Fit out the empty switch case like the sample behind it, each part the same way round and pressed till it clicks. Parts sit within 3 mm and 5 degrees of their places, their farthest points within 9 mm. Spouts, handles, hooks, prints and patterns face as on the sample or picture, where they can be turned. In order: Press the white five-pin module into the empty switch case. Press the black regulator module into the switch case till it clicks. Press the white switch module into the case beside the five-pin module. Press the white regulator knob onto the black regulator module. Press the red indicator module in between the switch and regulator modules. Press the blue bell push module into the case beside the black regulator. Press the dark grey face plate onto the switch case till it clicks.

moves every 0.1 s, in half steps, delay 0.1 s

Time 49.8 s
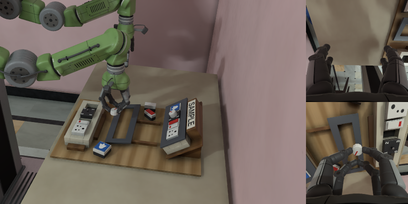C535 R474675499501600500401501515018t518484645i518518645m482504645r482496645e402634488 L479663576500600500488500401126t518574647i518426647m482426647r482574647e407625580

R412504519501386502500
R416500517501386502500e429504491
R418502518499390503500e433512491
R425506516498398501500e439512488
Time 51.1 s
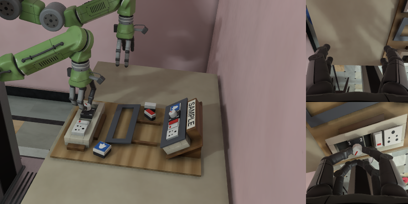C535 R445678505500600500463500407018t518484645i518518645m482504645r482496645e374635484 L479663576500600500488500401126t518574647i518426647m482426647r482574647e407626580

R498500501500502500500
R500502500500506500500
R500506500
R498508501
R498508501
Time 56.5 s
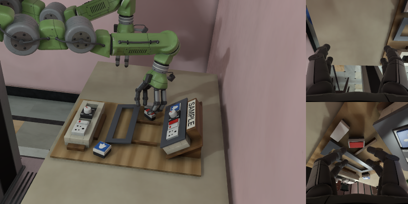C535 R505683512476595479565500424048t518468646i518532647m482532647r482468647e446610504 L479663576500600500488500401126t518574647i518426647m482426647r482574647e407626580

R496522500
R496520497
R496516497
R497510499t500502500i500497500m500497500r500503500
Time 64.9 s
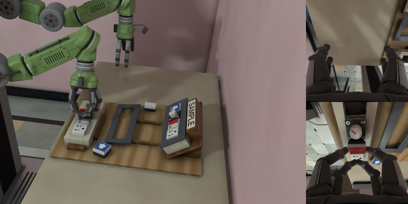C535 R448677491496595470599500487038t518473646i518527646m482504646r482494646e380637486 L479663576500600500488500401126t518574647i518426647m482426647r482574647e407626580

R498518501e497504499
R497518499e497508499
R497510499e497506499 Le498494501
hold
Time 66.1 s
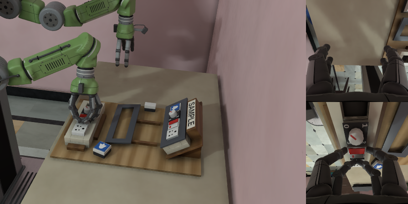C535 R448683490496595470599500487042t518471646i518529646m482506647r482492647e379639485 L479663576500600500488500401126t518574647i518426647m482426647r482574647e407625580

Rt500494500i500505500m500506500r500494500
Rt500489500i500510500m500517500r500483500
Rt500492500i500508500m500521500r500478500
R498496501t500497500i500504500m500521500r500482500
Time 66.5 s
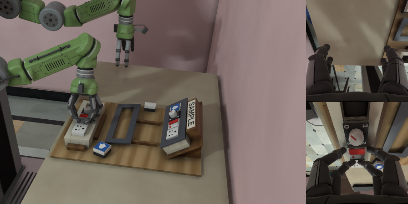C535 R448683490496595470599500487053t518465646i518534646m482512647r482486646e379639485 L479663576500600500488500401126t518574647i518426647m482426647r482574647e407625580

R497484499t500502500i500499500r500489500
R491472500t500504500i500497500
R478466501503500501500t500504500i500496500
R462470502504500503500t500504500i500496500
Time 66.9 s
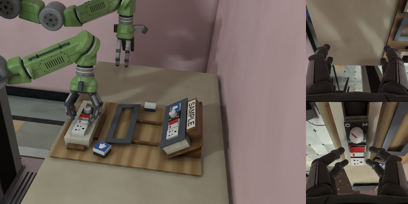C535 R447680490496595470599500487058t518463646i518537646m482532647r482468646e378637485 L479663576500600500488500401126t518574647i518426647m482426647r482574647e407625580

R462484502504500503500
R471502502504500503500
R485510501
R493512499501500502500
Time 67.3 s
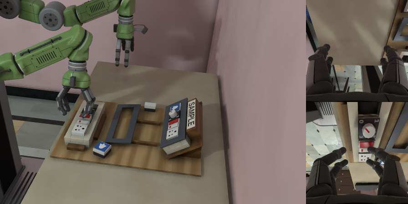C535 R441677491495596472599501487051t518467646i518533646m482533647r482467646e373634483 L479663576500600500488500401126t518574647i518426647m482426647r482574647e407625580

R497510499e497500499
R499510498e497498499
R499516498e500504500
R498522496i500501501
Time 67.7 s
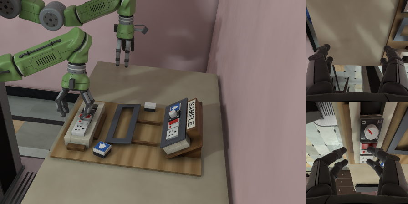C535 R440679491495596473599502487050t518467646i518532646m482533647r482467646e373635483 L479663576500600500488500401126t518574647i518426647m482426647r482574647e407625580

R499526494
R496528493
R496528493i500503503
R496528493i500505503
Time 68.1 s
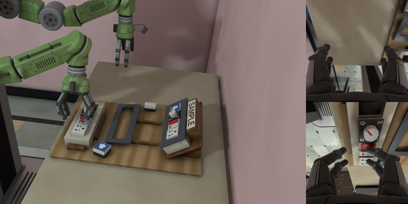C535 R441681491496596473599500487047t518467646i518530644m482533647r482467646e372637483 L479663576500600500488500401126t518574647i518426647m482426647r482574647e407625580

Ri500507504
Ri500509505
Ri500510506
Ri500511506
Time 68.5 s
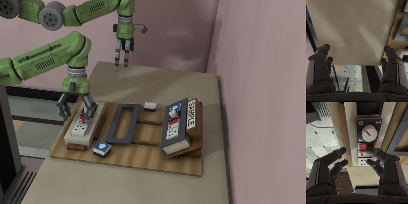C535 R442682490498597474599499487045t518467646i518528643m482533647r482467646e372638483 L479663576500600500488500401126t518574647i518426647m482426647r482574647e407625580

R491522496t500499500i500514507m500501500r500499500
R490508499i500515507
R491494500498498508500i500516506
R503484489499486507500i500516504
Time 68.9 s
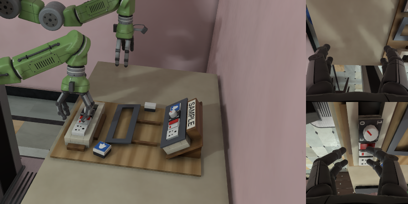C535 R441680491497597474599500487048t518466646i518531647m482533647r482467646e372638483 L479663576500600500488500401126t518574647i518426647m482426647r482574647e407625580

R520478473503472505500
R538478454511446503500i500499498
R554482436517424502500i500492497
R564490426520410503500i500491497
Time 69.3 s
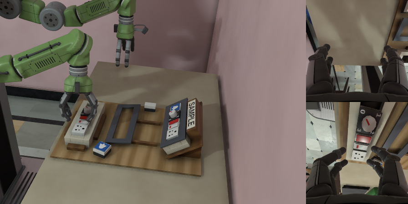C535 R447677484501598479599503516059t518466646i518541649m482534647r482467646e373635483 L479663576500600500488500401126t518574647i518426647m482426647r482574647e407625580

R568498421519404506500i500494498
R570516420518404508500
R567528427515412510500
R551530444509432509500
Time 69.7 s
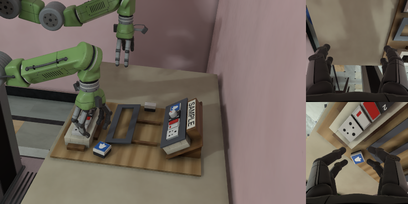C535 R461678469503600496568501573052t518466646i518534647m482534647r482466646e383634483 L479663576500600500488500401126t518574647i518426647m482426647r482574647e407625580

R533522464506454506500
R512512484503478501500
hold
R496500502499500498500
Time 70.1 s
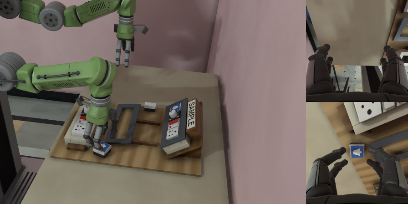C535 R467683462500600500545500589052t518466646i518534646m482534647r482466646e393633479 L479663576500600500488500401126t518574647i518426647m482426647r482574647e407625580

hold
hold
hold
hold
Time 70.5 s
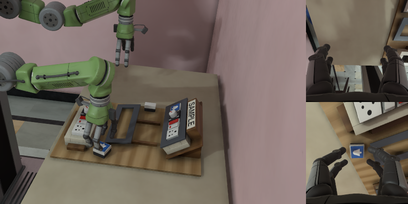C535 R467683462500600500545500589052t518466646i518534646m482534647r482466646e393633479 L479663576500600500488500401126t518574647i518426647m482426647r482574647e407625580

R498498501
hold
hold
R500512500
R500524500501500502500
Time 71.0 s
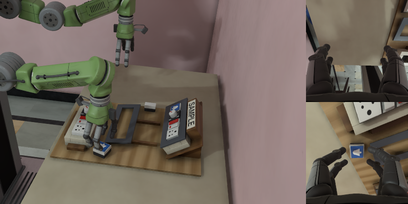C535 R467683462501600500545500589052t518466646i518534646m482534647r482466646e393633479 L479663576500600500488500401126t518574647i518426647m482426647r482574647e407625580

R500528500
R500526500
R498522501
R497514499t500502500i500497500m500497500r500502500
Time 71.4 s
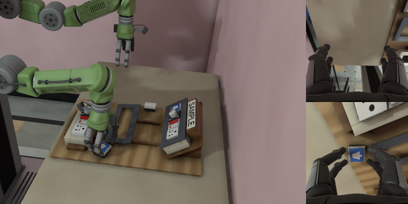C535 R468689462499600501545500589052t518466646i518534646m482534647r482466646e393635479 L479663576500600500488500401126t518574647i518426647m482426647r482574647e407625580

Rt500504500i500495500m500495500r500505500
Rt500504500
R498500501t500504500i500495500m500495500r500505500
Rt500504500i500495500m500495500r500505500
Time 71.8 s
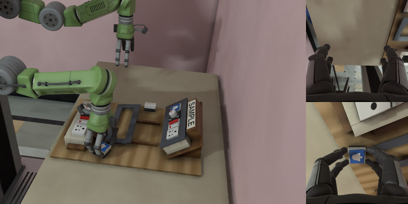C535 R467690462500600500545500589044t518470646i518530647m482530647r482470646e393636479 L479663576500600500488500401126t518574647i518426647m482426647r482574647e407625580

Rt500504500i500499500m500499500r500499500
Rt500517495i500475491m500474491r500526491
Rt500534485i500453475m500453475r500547475
R497496504500498500500t500540478i500445464m500445464r500555464
R494482515500486500500t500537481i500450469m500450469r500551469
R490464531500468500500t500533484i500453473m500453473r500547474
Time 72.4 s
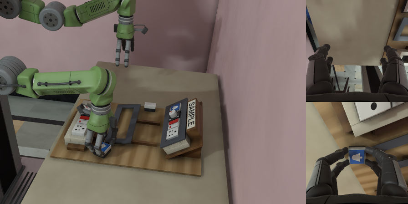C535 R467690463500600500545500589037t518474646i518527646m482527646r482473646e393636479 L479663576500600500488500401126t518574647i518426647m482426647r482574647e407625580

R482438558500440500500t500531486i500455476m500455476r500544477
R474418581500416500500t500529487i500457478m500457478r500543478e478476519
R469408597500402500500t500529488i500458479r500542479e480482518
R469414601500396500500t500528488m500458479r500541480e486482517
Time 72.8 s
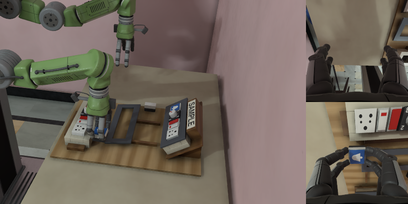C535 R464679473500600500507500600037t518474645i518527646m482527646r482474646e389632482 L479663576500600500488500401126t518574647i518426647m482426647r482574647e407625580

R470436603501392502500i500459480e488484516
R468464604501392502500m500459480e492494514
R468496604501392502500t500527489r500540481
R469518601501396502500
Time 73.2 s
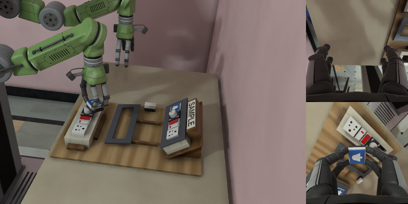C535 R458665494500600499437501578037t518474646i518527646m482527646r482473646e386629485 L479663576500600500488500401126t518574647i518426647m482426647r482574647e407625580

R472542591503408501500
R476554573503424501500e489524506
R484550545503452501500e492520502
R492534523503478501500
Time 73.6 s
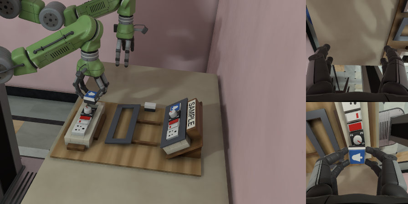C535 R452673513500600499403500523037t518474646i518527646m482527646r482473646e383633487 L479663576500600500488500401126t518574647i518426647m482426647r482574647e407625580

R497516506502494499500
hold
hold
hold
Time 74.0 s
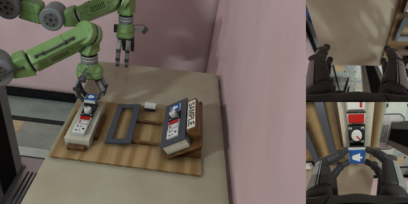C535 R451677515500600500401500512037t518474646i518527646m482527646r482473646e382634487 L479663576500600500488500401126t518574647i518426647m482426647r482574647e407625580

hold
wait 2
R497506499
R497512499
R497516499
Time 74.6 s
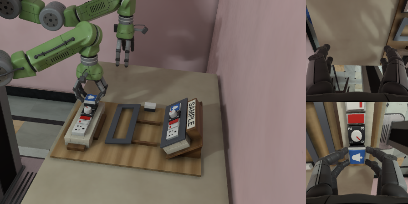C535 R451678515500600500401500513037t518474646i518527646m482527646r482473646e382635487 L479663576500600500488500401126t518574647i518426647m482426647r482574647e407625580

R497518499
R499520498
R499518498
R497510499
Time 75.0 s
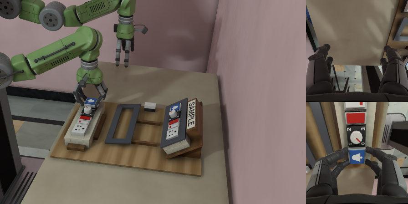C535 R451682515500600500401500513037t518474646i518527646m482527646r482473646e382637487 L479663576500600500488500401126t518574647i518426647m482426647r482574647e407625580

R497504499
hold
hold
R497506499t500514496i500477493m500477493r500522493
R497512499t500499500i500499500m500499500r500501500
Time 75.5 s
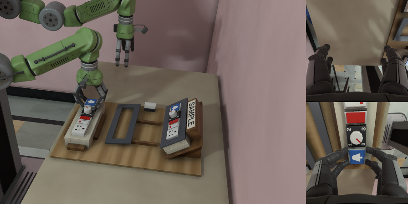C535 R451683515500600500401500513038t518474646i518527646m482527646r482473646e382638487 L479663576500600500488500401126t518574647i518426647m482426647r482574647e407625580

Ri500501500m500501500r500499500
R499504498t500499500i500501500m500501500r500499500
R499488498t500499500i500501500m500501500r500499500
R502472499t500498500i500502500m500502500r500498500
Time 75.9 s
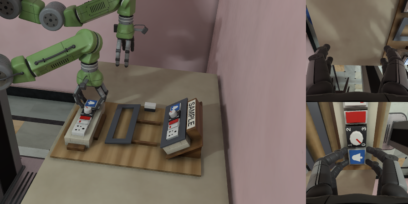C535 R451684515500600500401500513043t518471646i518529646m482529646r482471646e382638487 L479663576500600500488500401126t518574647i518426647m482426647r482574647e407625580

R511462499499500498500t500498500i500502500r500498500
R519462497498498496500i500502500m500503500r500497500
R526476497499500494500t500498500i500502500
R528494496499500494500
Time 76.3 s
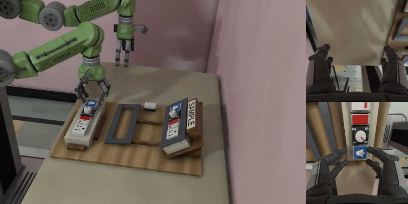C535 R454677515502600500401502512047t518469646i518531646m482532646r482469646e384635488 L479663576500600500488500401126t518574647i518426647m482426647r482574647e407625580

R523508496500500496500
R514510497500500496500
R506510499
R500508500
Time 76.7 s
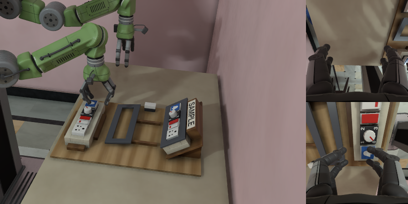C535 R459678514505600499401505513049t518468646i518532646m482533646r482468646e386636488 L479663576500600500488500401126t518574647i518426647m482426647r482574647e407625580

R497510499
R497510499
R495514498
R492520498t500499501
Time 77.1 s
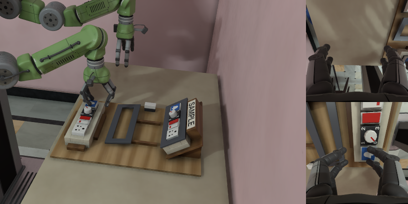C535 R459680514505600499401505513049t518468646i518532646m482532646r482468646e386637488 L479663576500600500488500401126t518574647i518426647m482426647r482574647e407625580

R492524498
R492526498i500503501m500502501
R492528498i500504502m500504502
R494524497
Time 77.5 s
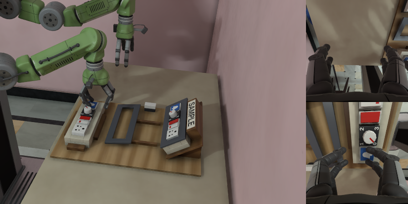C535 R458682514505600500401505513047t518467647i518530645m482530645r482468646e385638488 L479663576500600500488500401126t518574647i518426647m482426647r482574647e407625580

Ri500506503m500506503
R494524497i500507504m500507503
Ri500508504
Ri500509504m500509504
R495522496t500498500i500512503m500512503r500497500
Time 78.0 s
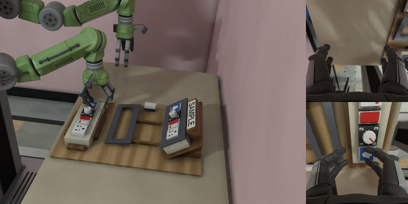C535 R458682514505600500401505513046t518467647i518529645m482529645r482468646e385638488 L479663576500600500488500401126t518574647i518426647m482426647r482574647e407625580

R498510496t500493500i500520503m500519503r500492501
R501496497t500487500i500528501m500528501r500486501
R503484496t500484499i500536498m500535498r500483500
R506472494t500483499i500536494m500536494r500482499
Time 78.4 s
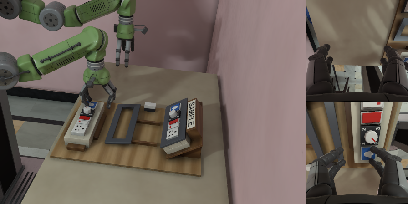C535 R459681514504600499401504513075t518457647i518548648m482547648r482458647e386638488 L480663576500600500488500401126t518574647i518426647m482426647r482574647e407625580

R521462484t500488500i500511498m500512498
R539464472i500495501m500496501
R558480461i500489502m500489502r500497500
R571500454i500492501
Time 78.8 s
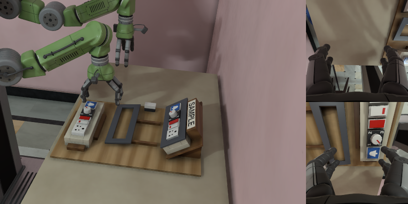C535 R465674510505600500401505512105t518442647i518564646m482564646r482443646e390634489 L479663576500600500488500401126t518574647i518426647m482426647r482574647e407625580

R574524452
R568538453m500498500
R550538466498498496500
R531528478
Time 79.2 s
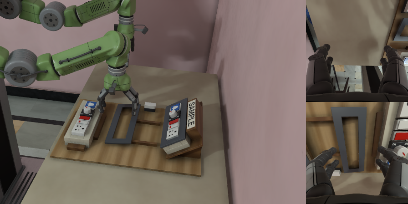C535 R480680501504600499401504512100t518442647i518558646m482559646r482442646e402634489 L480663576500600500488500401126t518574647i518426647m482426647r482574647e407625580

R515514490
R503504496
hold
hold
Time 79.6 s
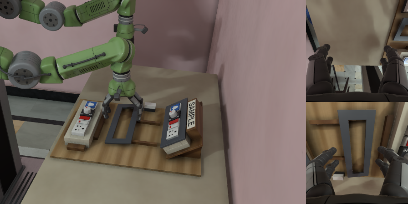C535 R483683499506600499401506512100t518442647i518558646m482558646r482442646e405636488 L479663576500600500488500401126t518574647i518426647m482426647r482574647e407625580

hold
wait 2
R499512498
R499526498501502497500
R497536499
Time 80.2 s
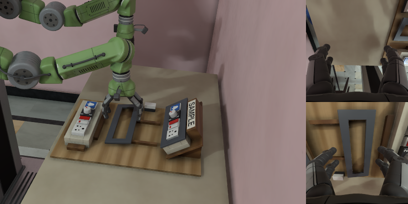C535 R483683499506600499401506512100t518442647i518558646m482558646r482442646e404636488 L479663576500600500488500401126t518574647i518426647m482426647r482574647e407625580

R497538499
R497534499
R499526498
R497518499501500497500
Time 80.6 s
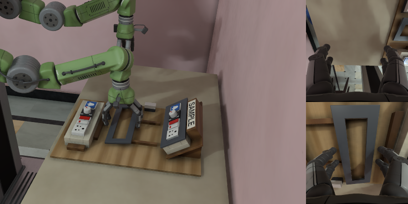C535 R483691499507600499401507513100t518442647i518558646m482558646r482442646e403640488 L479663576500600500488500401126t518574647i518426647m482426647r482574647e407625580

R497512499
R498506501
Rt500502500i500496501m500496501r500504501
Rt500507500i500490501m500490501r500509500
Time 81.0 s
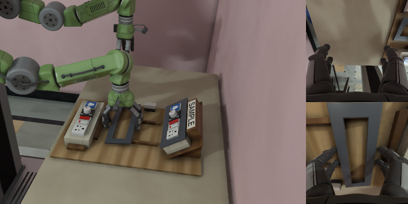C535 R483693498507600499401507513101t518442647i518559646m482558646r482442646e402641488 L479663576500600500488500401126t518574647i518426647m482426647r482574647e407625580

Rt500511500i500487501m500487501r500512500
Rt500509500r500504500
Rt500497500i500497501m500497501
Rt500499500i500491501m500491501r500507500
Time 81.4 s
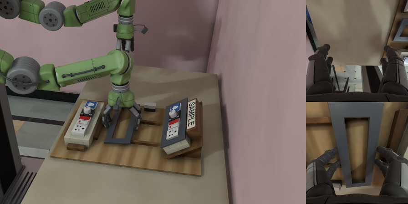C535 R483693499507600499401507512091t518449647i518556646m482556646r482449646e403641488 L479663576500600500488500401126t518574647i518426647m482426647r482574647e407625580

R499502498t500502500i500489501m500489501r500511500
R499490498r500510500
R496470497499500498500
R480438497500500500500i500491501
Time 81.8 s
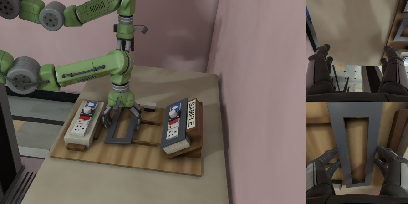C535 R483693499507600499401507512091t518447647i518554646m482554646r482448646e403641488 L479663576500600500488500401126t518574647i518426647m482426647r482574647e407625580

R459418495500500504500m500491501
R424420491502500512500
R397432486502500517500
R381462483503500521500
